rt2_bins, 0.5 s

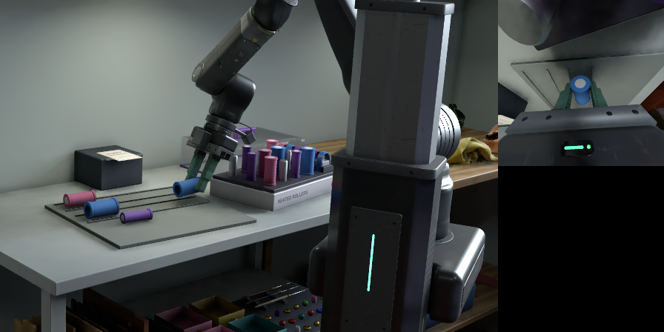R 165 493 47, -39 20 -90, -45 -90 0, 33. Base. Camera -1404 -274 514, 90 37 -23, 39 -92 6

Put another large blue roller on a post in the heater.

0 147 121 157 97 66 143 254 128 128 128
